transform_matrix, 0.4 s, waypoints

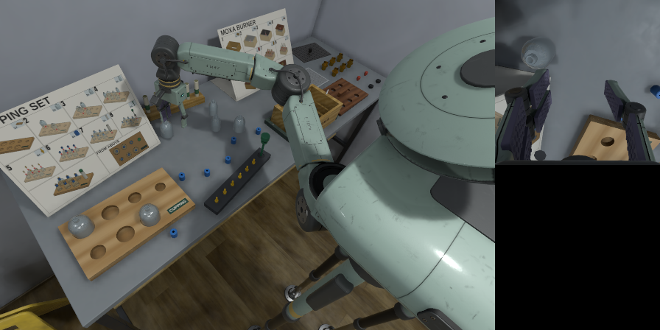R 792 67 950, -1 0 -100, -94 -34 0, 62. Base. Camera 164 408 1610, 39 -48 -79, -68 -73 11
matrix: 0.345 -0.939 -0.006 0.792 -0.939 -0.345 0.004 0.067 -0.006 0.004 -1.000 0.950; gripper: 0.062
base: 0.000 0.000 0.000

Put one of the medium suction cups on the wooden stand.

matrix: 0.214 -0.977 0.004 0.854 -0.977 -0.214 0.002 0.068 -0.001 -0.004 -1.000 0.927
